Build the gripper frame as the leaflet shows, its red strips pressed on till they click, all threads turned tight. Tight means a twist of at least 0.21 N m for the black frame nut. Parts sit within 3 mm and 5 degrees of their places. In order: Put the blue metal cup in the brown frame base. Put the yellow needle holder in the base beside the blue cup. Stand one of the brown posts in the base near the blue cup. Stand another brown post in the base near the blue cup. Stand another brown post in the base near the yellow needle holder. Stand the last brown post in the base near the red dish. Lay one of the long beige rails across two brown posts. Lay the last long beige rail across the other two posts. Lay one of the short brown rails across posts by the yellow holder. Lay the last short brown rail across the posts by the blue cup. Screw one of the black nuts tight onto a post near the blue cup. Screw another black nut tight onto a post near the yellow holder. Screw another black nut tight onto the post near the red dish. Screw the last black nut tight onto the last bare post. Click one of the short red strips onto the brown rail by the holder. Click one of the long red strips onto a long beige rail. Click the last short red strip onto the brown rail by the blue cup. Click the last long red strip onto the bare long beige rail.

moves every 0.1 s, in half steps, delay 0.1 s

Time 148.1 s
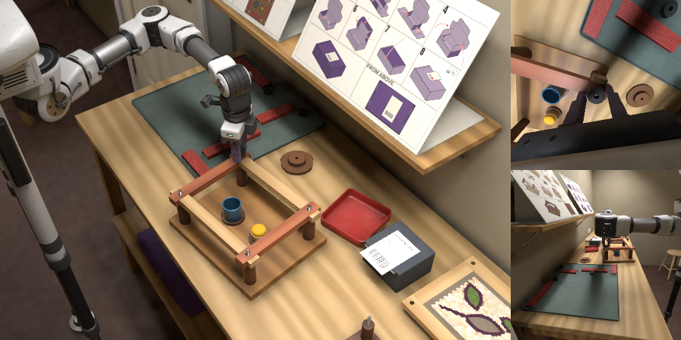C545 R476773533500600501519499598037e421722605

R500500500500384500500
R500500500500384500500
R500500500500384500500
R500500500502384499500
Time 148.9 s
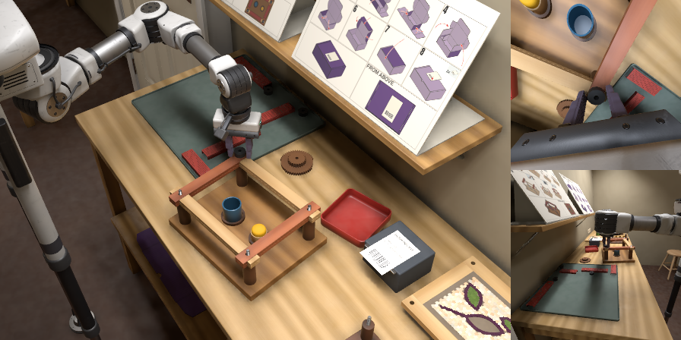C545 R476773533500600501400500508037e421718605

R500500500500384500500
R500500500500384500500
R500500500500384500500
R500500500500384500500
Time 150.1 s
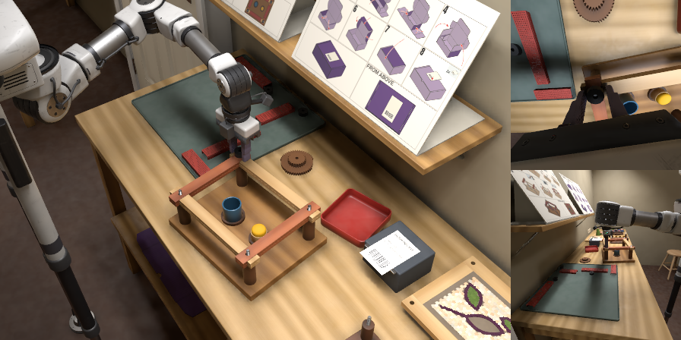C545 R476773533500600500576500435037e420710604

R500500500500384500500e501484494
R500500500500384500500
R500500500500410500500
R500500500500454500500
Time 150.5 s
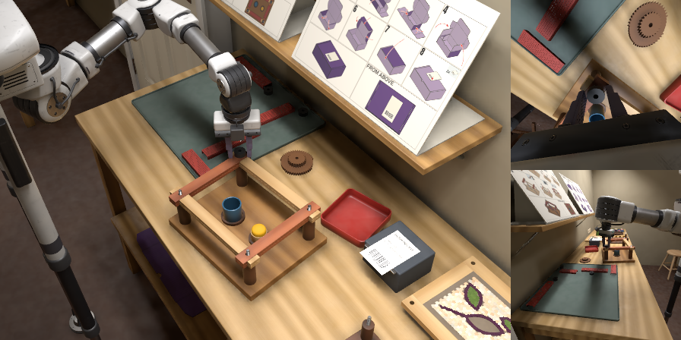C545 R476773533500600500599500513037e420706604

hold
hold
R500500500500500500479
hold
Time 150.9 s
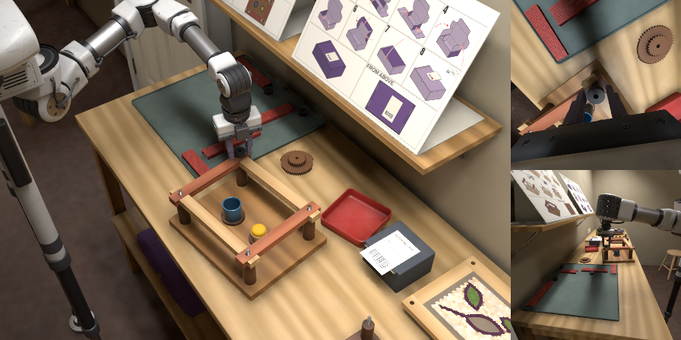C545 R476773533500600500595500533037e419705604

hold
hold
hold
hold
R500500500500508500500
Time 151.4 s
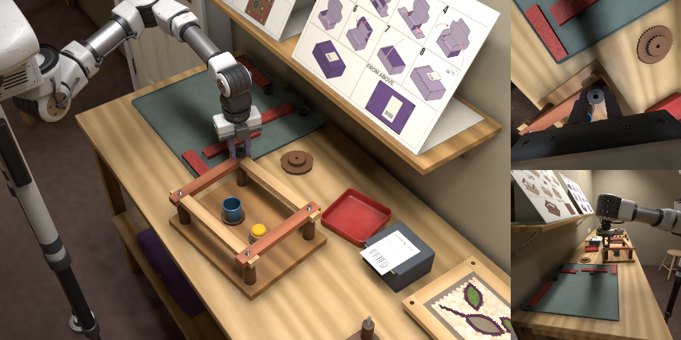C545 R476773533500600500594500533027e419705604

R500498500500548500500
R500498500500590500500
R500498500500610500500e504524502
R500498500500614500500
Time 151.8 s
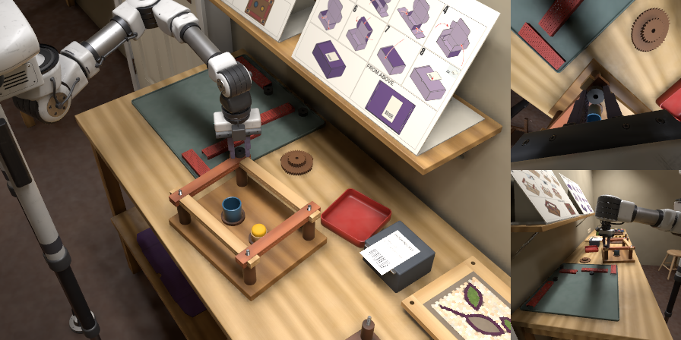C545 R476773533500600500600500501027e420707604

R500498500500616500500
R500498500500616500500
R500498500500616500500
R502498499500616500500
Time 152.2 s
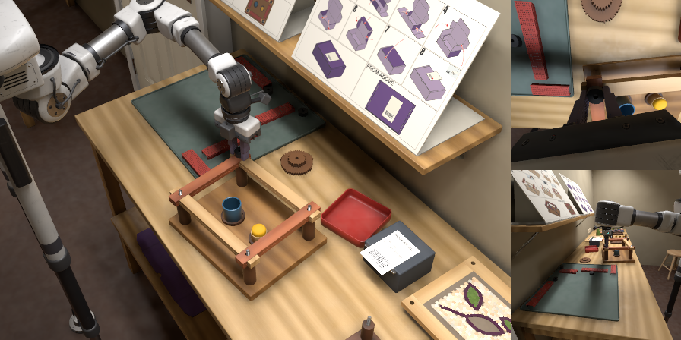C545 R476774533500600500568500427027e420711605

R502498499500616500500
R502498499500616500500e504520500
R502498499500616500500
R502498499500616500500
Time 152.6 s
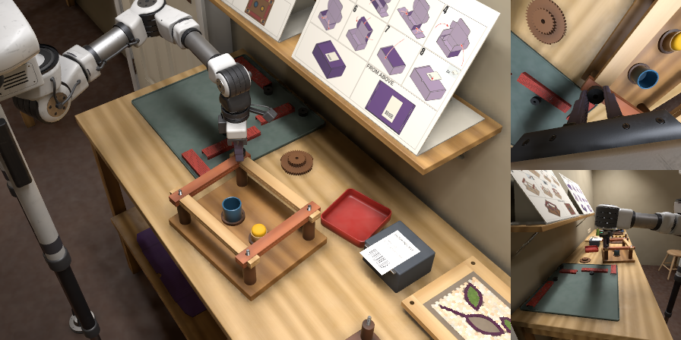C545 R476774533500600500491500400027e420714605

R501498497500616500500
R501498497500616500500
R501498497501618502500
R501498497501618502500
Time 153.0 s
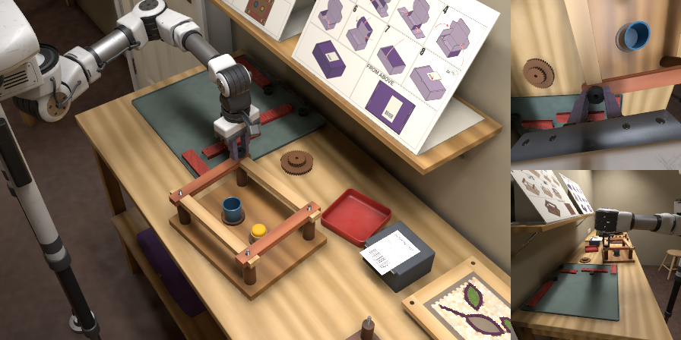C545 R476774534500600500420500439027e420717605

R500498496500616500500e505516497
R500498496500616500500
R500498496501616502500
R500498496501616502500
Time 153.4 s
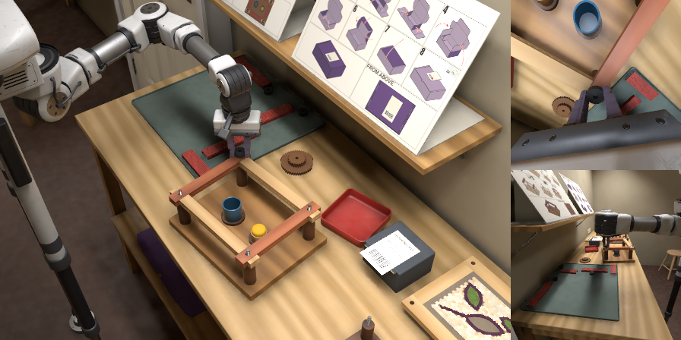C545 R476774534500600501402500519027e421720605

R500498496501616502500
R498498497501618502500
R498496497501618502500e503512498
R498496497501616502500
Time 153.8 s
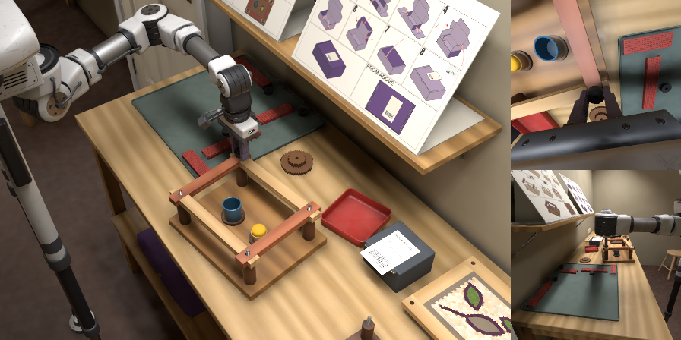C545 R476774533501600500448500585027e421721605

R498496497501616502500
R498496497501616502500
R498496497501616502500
R499496498501610502500
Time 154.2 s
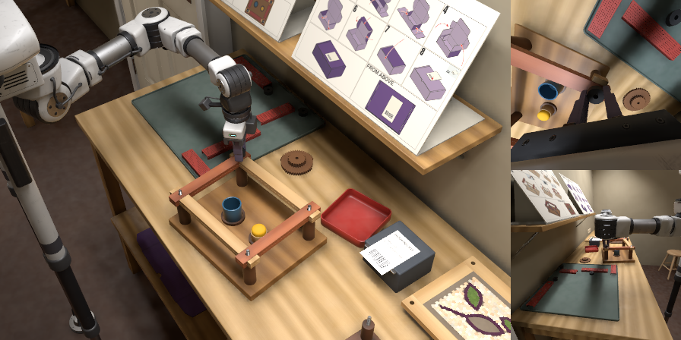C545 R476774533501600500529500596027e421723605

R499496498501572502500
hold
hold
hold
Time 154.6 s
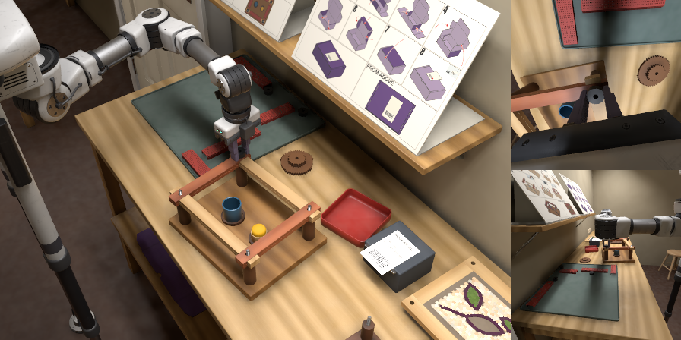C545 R476774533500600500573500569027e421723605

R499496498501500502510
hold
hold
hold
R498502501500474500500
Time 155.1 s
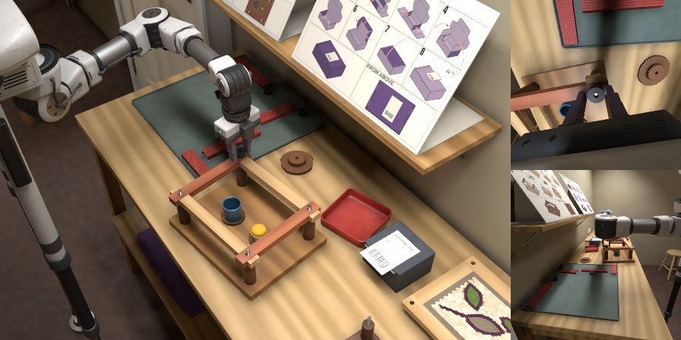C545 R476773533500600500573500569037e421723605

R499502503502430499500
R499500503502398499500e500498500
R500500500500386500500
R499500498498384501500
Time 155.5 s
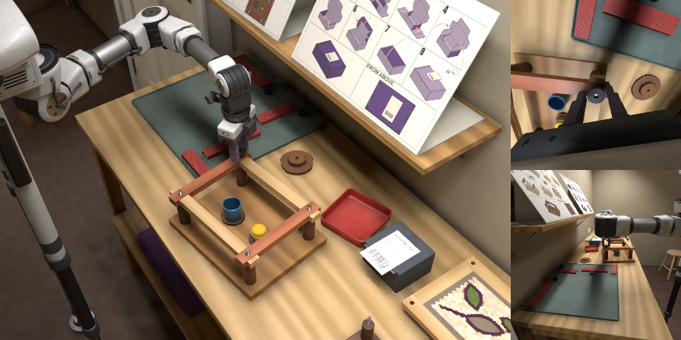C545 R476773533501600501538499592037e421722605

R500500500500384500500
R500500500500384500500
R500500500500384500500
R500500500500384500500
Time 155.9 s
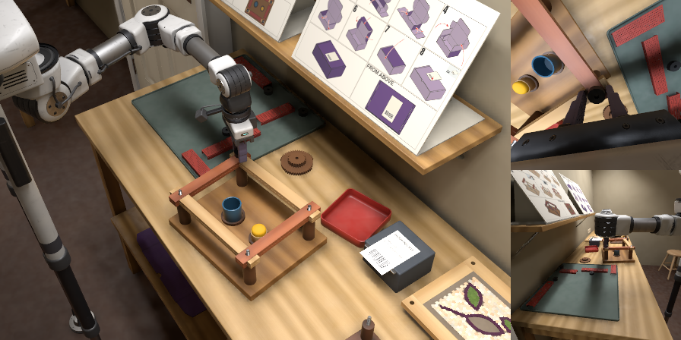C545 R476773533500600501457499590037e421721605

R500500500500384500500e498494501
R500500500500384500500
R500500500500384500500
R500500500502384499500
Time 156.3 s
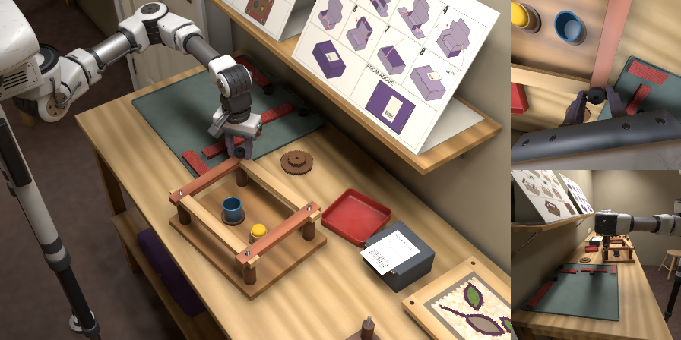C545 R476773533500600501404499529037e421719605

R500500500502384499500e500498500
R500500500500384500500
R500500500499384498500
R500500500502384499500
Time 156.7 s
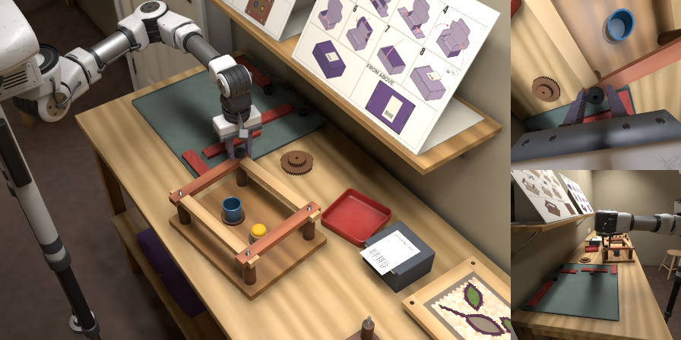C545 R476773533499600501415500448037e421718605

R500500500500384500500
R500500500500384500500
R500500500500384500500
R500500500502384499500
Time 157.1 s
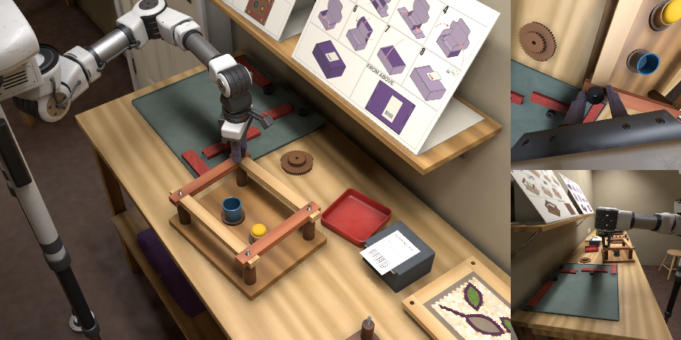C545 R476773533500600500482500402037e421715605

R500500500501384497500
R500500500499384498500
R500498500500384500500e499488498
R500500500500384500500
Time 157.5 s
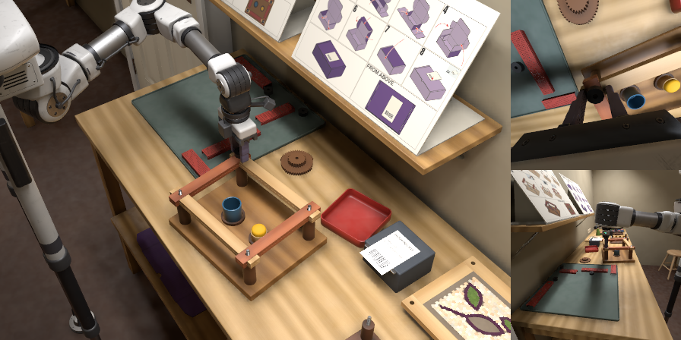C545 R476773533500600500561500421037e420711605

R500500500500384500500
R500500500500384500500
R500500500500384500500
R500500500500410500500
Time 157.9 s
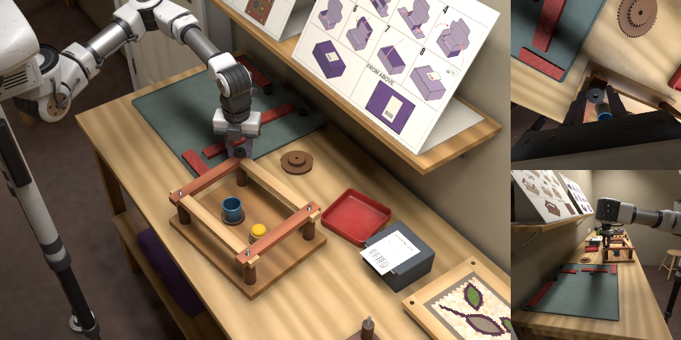C545 R476773533500600500600500492037e420708604

R500500500500454500500
hold
hold
R500500500500502500479
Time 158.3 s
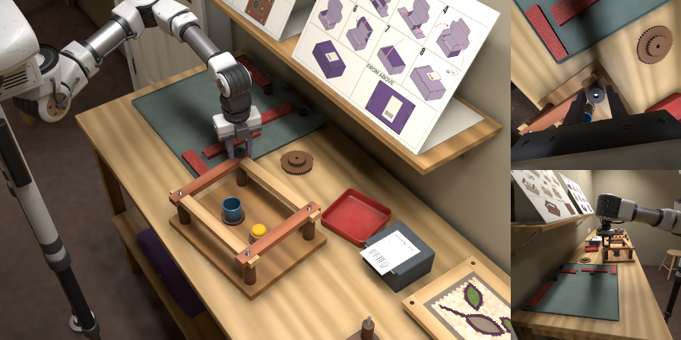C545 R476773533500600500594500533037e420705603

hold
R500500500500500500500
hold
hold
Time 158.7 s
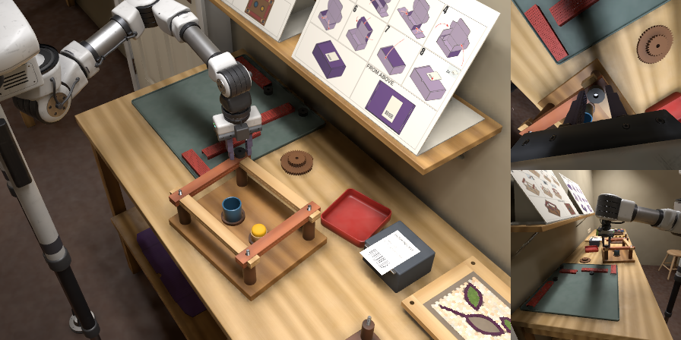C545 R476773533500600500595500532030e420705603

hold
R500500500500508500500
R500500500500546500500e500514504
R500500500500588500500
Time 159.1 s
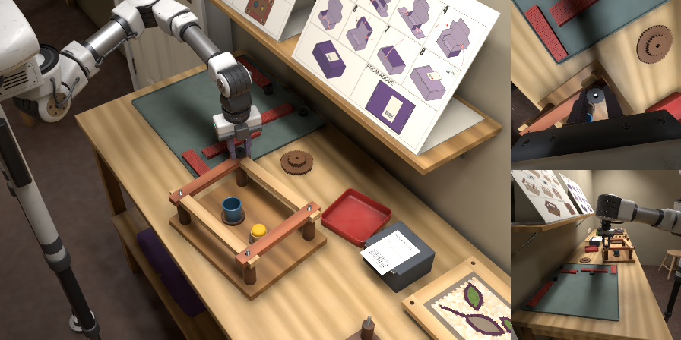C545 R476773533500600500595500531029e420705603

R500500500500612500500
R500500500500616500500
R500500500500616500500
R500500500500616500500e504522500
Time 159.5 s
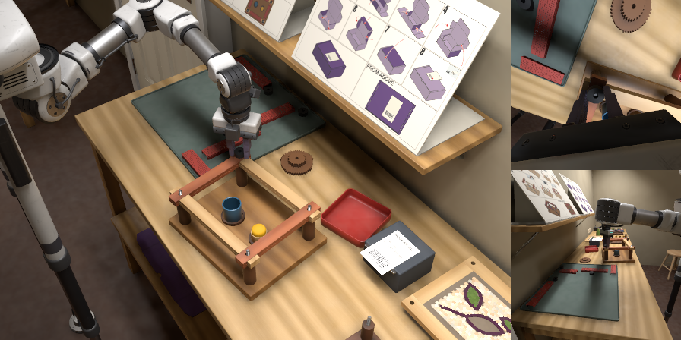C545 R476773533500600500592500460029e420709604

R502498499500616500500
R502498499501616502500
R502498499501616502500
R502498499500616500500
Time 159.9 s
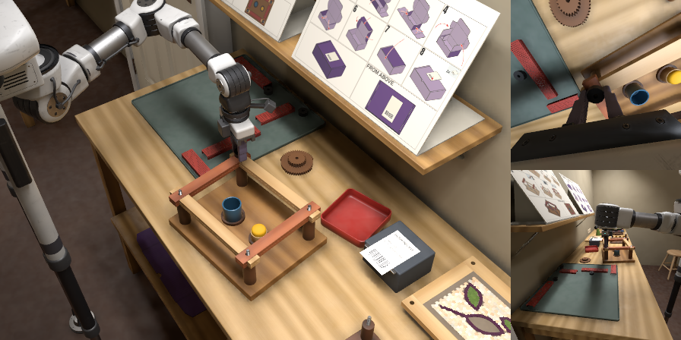C545 R476773533500600500532500405029e420713605

R502498499500616500500
R502498499500616500500e503518501
R502498496500616500500
R502498496500616500500
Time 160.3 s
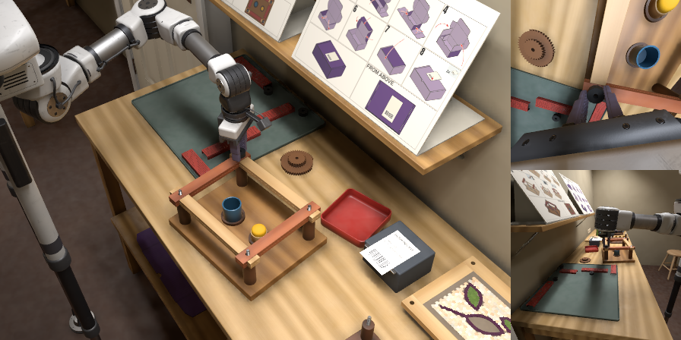C545 R476774533500600500452500413029e420716605

R502498496500616500500
R502498496500616500500
R501498497500616500500
R500498496501618502500e505512497
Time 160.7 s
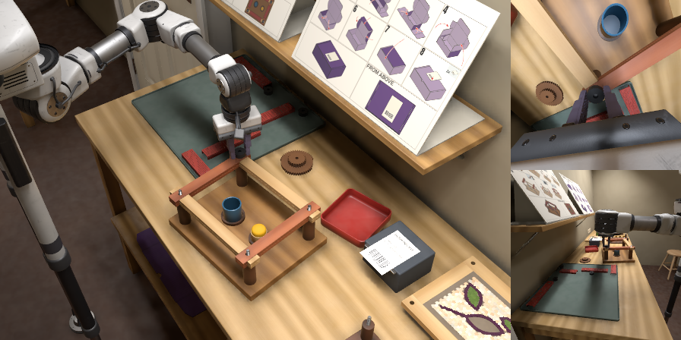C545 R476774534500600501403500477029e420718605

R500498496501618502500
R500498496500616500500
R500498496498616501500
R500498496499616503500
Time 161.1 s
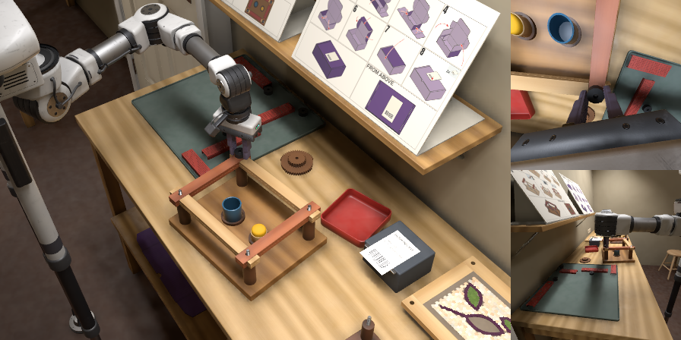C545 R476774534501600501418500557029e421720605

R498498497501616502500
R498498497501616502500e503512498
R498498497501618502500
R498498497501618502500
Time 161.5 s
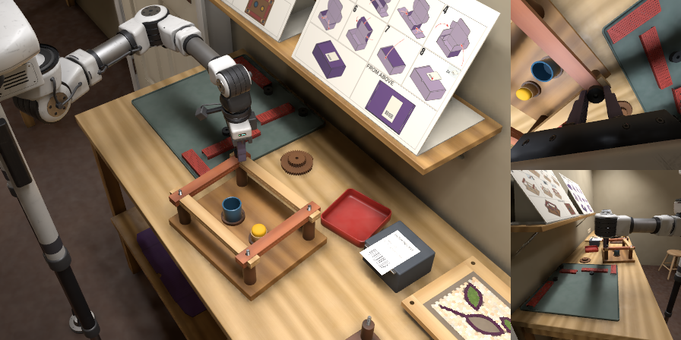C545 R476774533501600500487500599029e421722605

R498498497501616502500
R499496498501608502500
R499496498501570502500
hold
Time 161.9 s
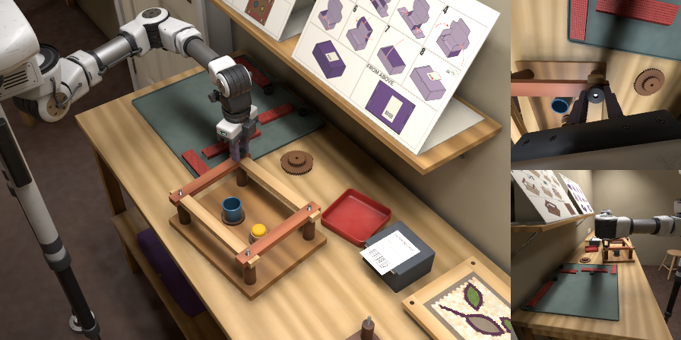C545 R476774533500600500564500577029e421723605

hold
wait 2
R499496498500500500510
R499496498500502500508
hold
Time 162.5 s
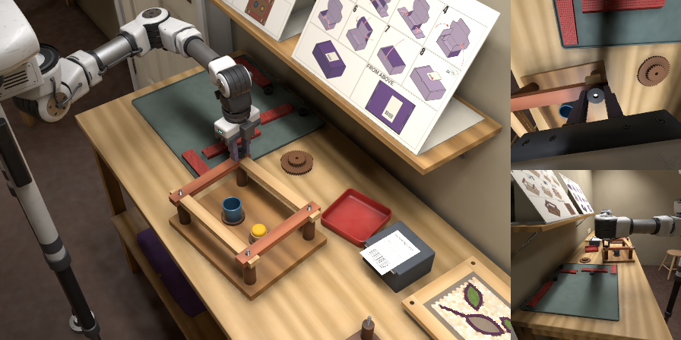C545 R476774533500600500573500569029e421723605

hold
hold
hold
R499502503500492500500
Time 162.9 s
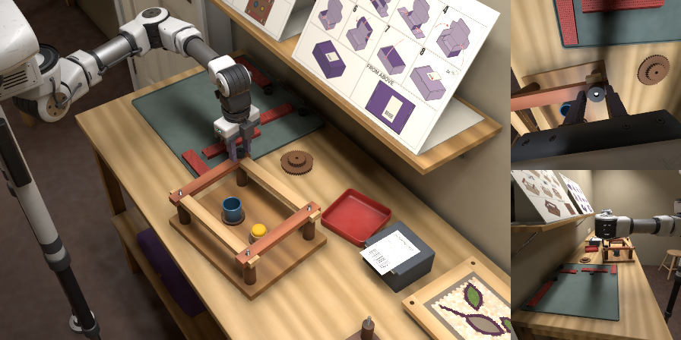C545 R476773533500600500573500568037e421723605

R499502503500454500500
R500500500500414500500e500500500
R500500500500394500500
R500500500500388500500
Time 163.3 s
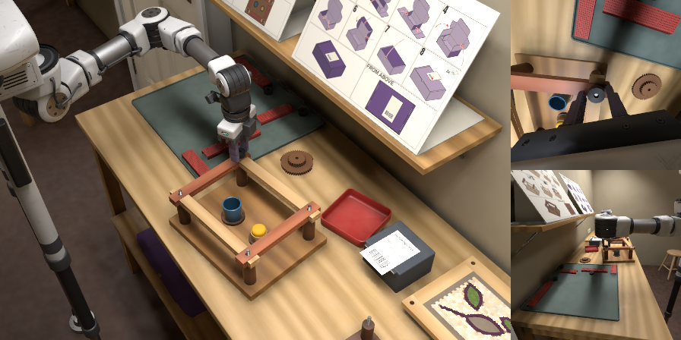C545 R476773533500600500540500592037e421723605

R500500500500388500500
R500500500500388500500
R500500500500388500500e500496500
R500500500500388500500
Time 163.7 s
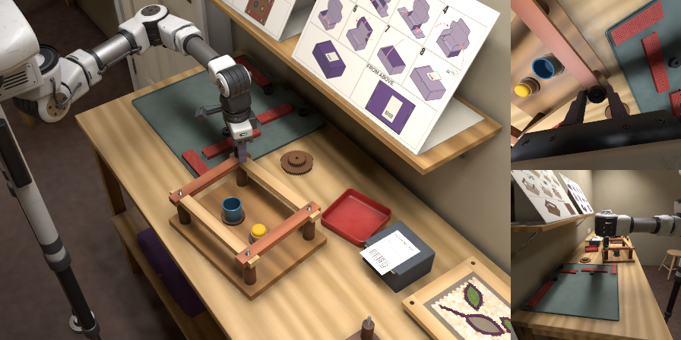C545 R476773533500600501461500592037e421721605

R500500500500388500500
R500500500500388500500
R500500500500390500500
R500500500500390500500e500498500
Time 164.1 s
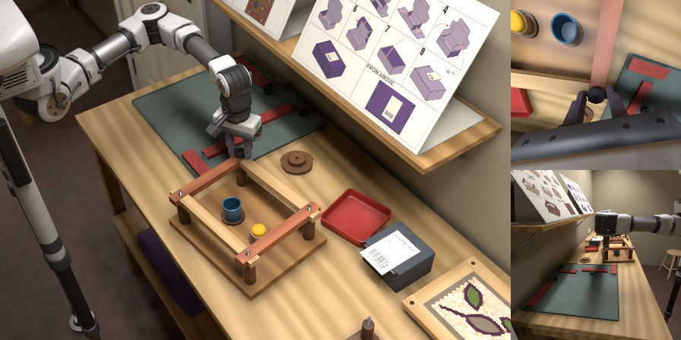C545 R476773533500600501407500536037e421720605

R500500500500388500500
R500500500500388500500
R500500500500388500500
R500500500502388499500
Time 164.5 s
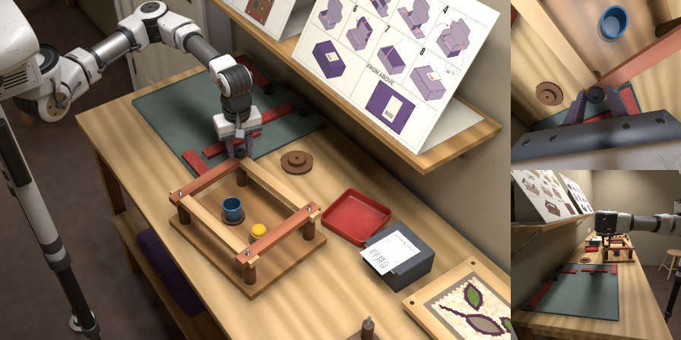C545 R476773533499600500409500458037e421718605

R500500500502388499500
R500500500499396498500
R500500500499434498500
R500500500500474500500
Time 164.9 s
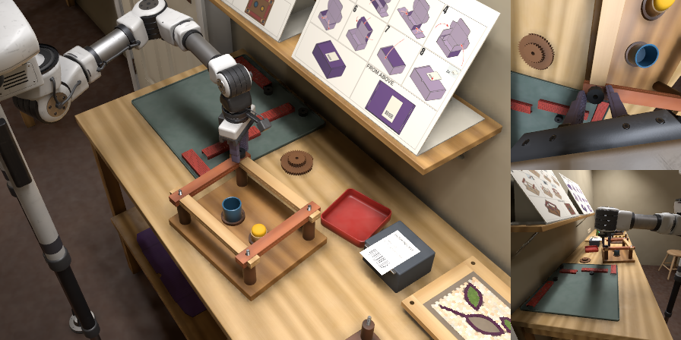C545 R476773533500600500463500407037e421716605

hold
R500500500
R500500500500500500479
hold
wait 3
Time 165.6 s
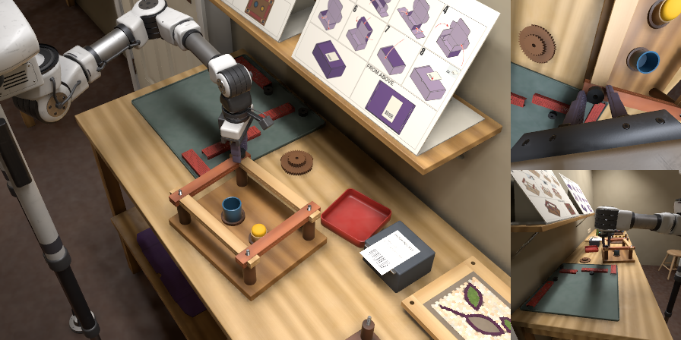C545 R476773533500600500468500405037e421715605

hold
R499500498500508500500
R499500498500542500500
R499500498500580500500e499512503
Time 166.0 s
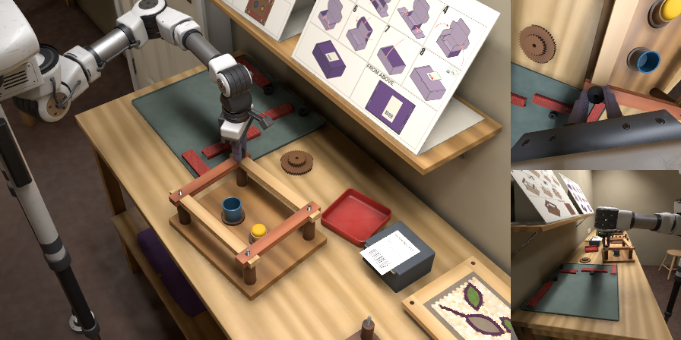C545 R476773533500600501466500406027e421715605

R499500498500602500500
R499500498500606500500
R499500498500604500500
R499498498500604500500e503514498
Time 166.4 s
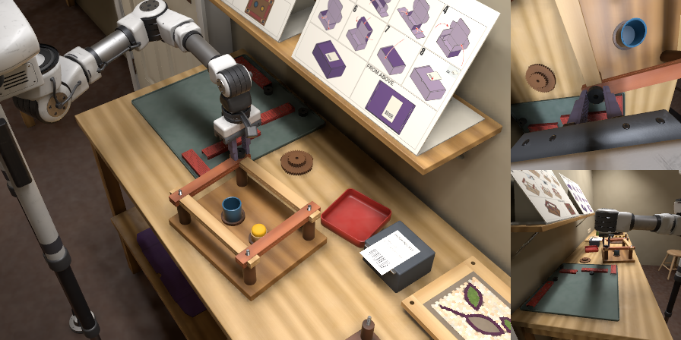C545 R476773533500600501416500445027e421717605

R499498498500604500500
R500498500501604502500
R500498500501604502500
R500498500501604502500
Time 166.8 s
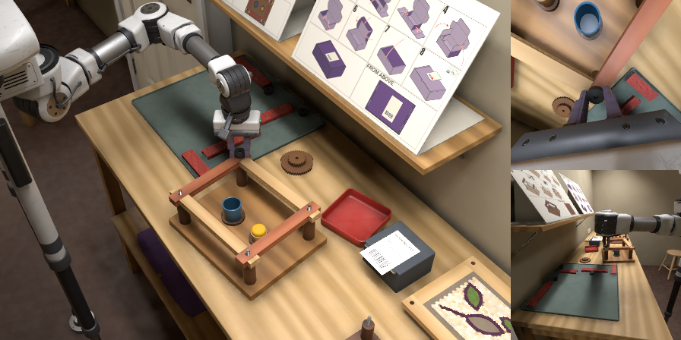C545 R476773533500600501401500517027e421719605

R500498500501604502500
R502498499501604502500
R502498499501606502500e503510498
R502498499501598502500
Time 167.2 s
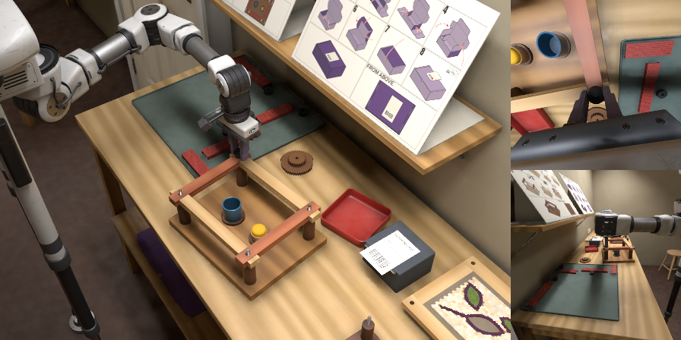C545 R476774533501600500439500580027e421721605

R502498499501564502500
hold
hold
hold
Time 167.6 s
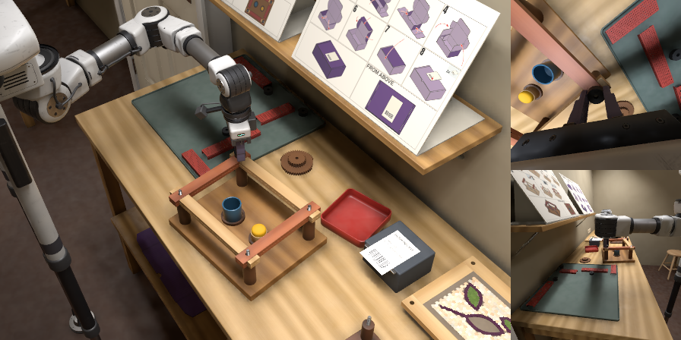C545 R476774533500600500481500598027e421722605

R502498499500504500519
hold
hold
hold
hold
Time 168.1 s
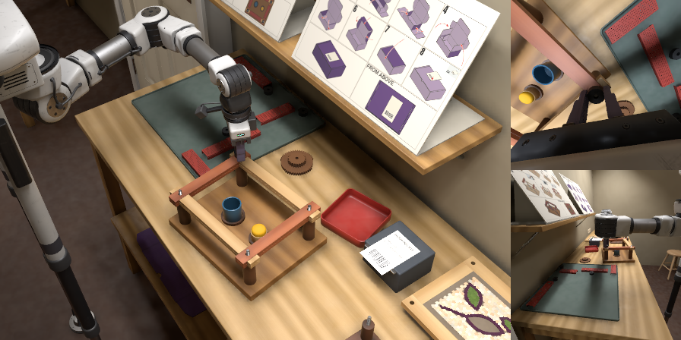C545 R476773533500600500482500598035e421722605

hold
R500492500500496500500
R500476500500490500500
R497464507500476500500
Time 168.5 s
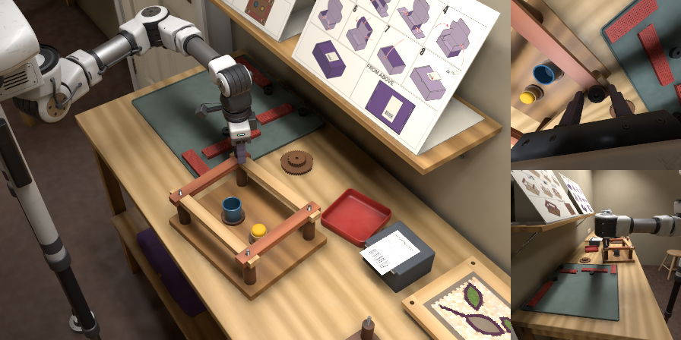C545 R476773533500600500482500598046e421722605

R494458518500454500500
R491460531500440500500
R487468543500434500500
R483480556500434500500
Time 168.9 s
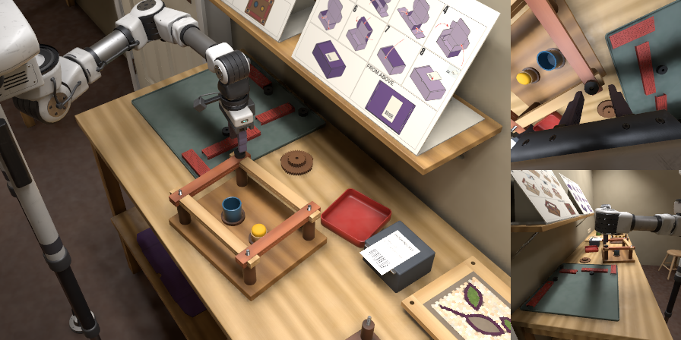C545 R475765536500600500454500589046e418717607

R480492567500434500500
R479504577500436500500
R478518582500436500500e435514540
R477532585500434500500
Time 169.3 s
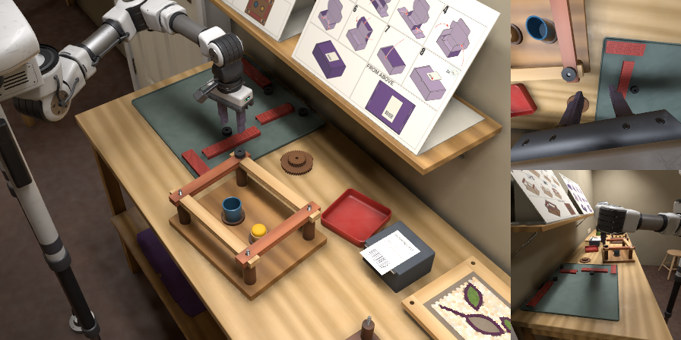C545 R471762550500600500418500558046e408714614

R477544588500434500500
R478554589500436500500
R481560587500436500500
R484568583501436502500
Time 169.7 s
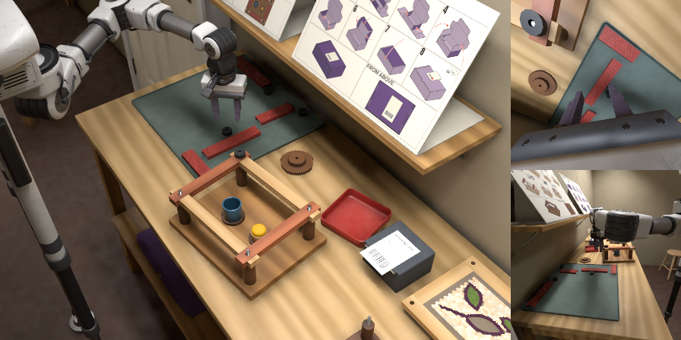C545 R467771568500600500401500514046e393719622

R487574577501434502500
R490572563502442499500
R496564547502456499500
R499552529500472500500
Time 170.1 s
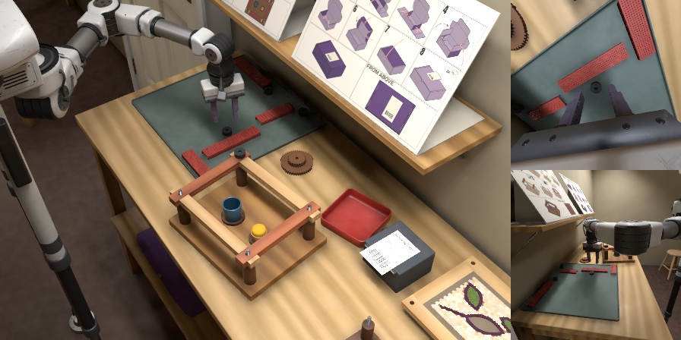C545 R464786584500600500405500468046e383726625

R500542514
R499528503
hold
hold
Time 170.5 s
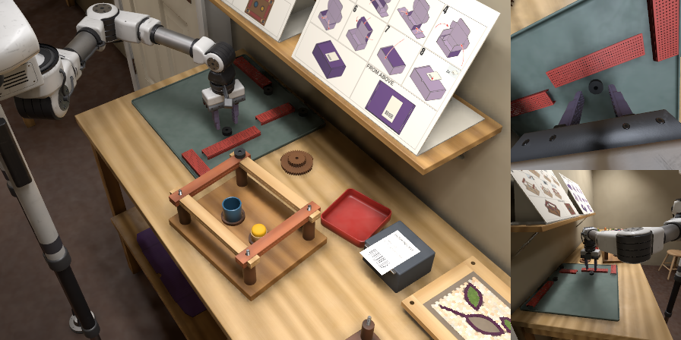C545 R464795588500600500410500457046e381730626

hold
R500500500
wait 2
R501518502
R501534502
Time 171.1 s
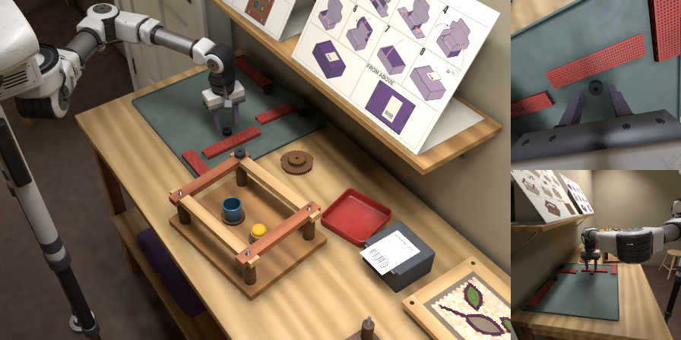C545 R464796588500600500410500457046e381730625

R500538500
R500530500501500497500
R498518501
hold
